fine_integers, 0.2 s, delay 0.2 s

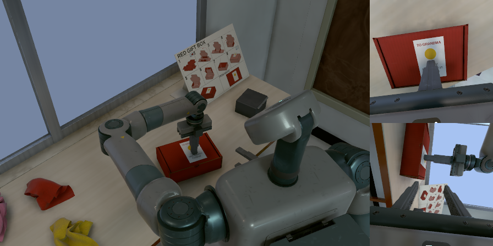R 454 -150 132, 94 32 -10, 11 0 99, 70. L 598 -22 84, 0 0 -100, 2 -100 0, 0. Base. Camera -373 414 1233, 68 -28 -68, -38 -93 0
45394,-15008,13180,11278,15207,14103,7047,59751,-2155,8410,31411,320,33,0,0,0,0

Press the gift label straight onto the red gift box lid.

45426,-15028,13157,11274,15222,14077,7047,57111,-2184,8858,31405,302,-36,0,-13,3,1
